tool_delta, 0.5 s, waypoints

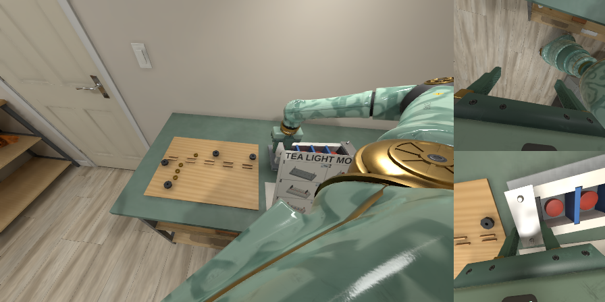R 242 513 457, 1 100 1, 100 -1 -4, 43. L -416 268 -9, 0 100 0, 99 0 -13, 110. Base. Head -37 49. Camera 1465, 0 75 66, 100 0 0

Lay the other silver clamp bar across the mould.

R500500505500500500490 L500499500501500500500 B500500500 E500500
